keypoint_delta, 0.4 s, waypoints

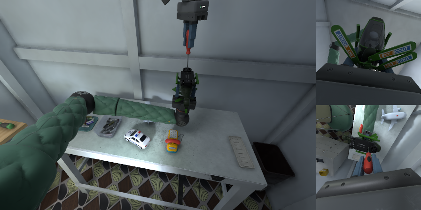R 113 124 510, 6 100 -2, -36 4 93, 22. L 125 290 489, -1 -100 0, -99 0 16, 57. Base. Head 9 39. Camera 689, 0 64 77, 100 0 0

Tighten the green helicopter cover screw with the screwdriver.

R504499500503500529498500472 L502501501509501500490500503 B500500500
